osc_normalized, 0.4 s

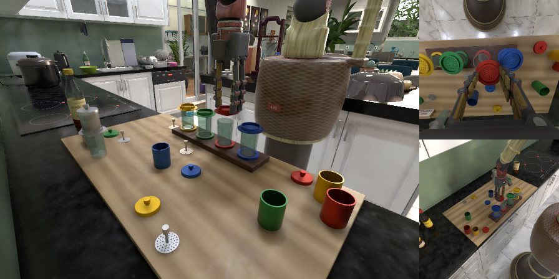R 528 34 185, 1 1 -100, -3 100 1, 54. Camera 952 423 341, -61 -66 -43, -74 67 1

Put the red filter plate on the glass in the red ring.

[-0.132, -0.132, -0.132, -0.004, 0.000, -0.001, 0.32]
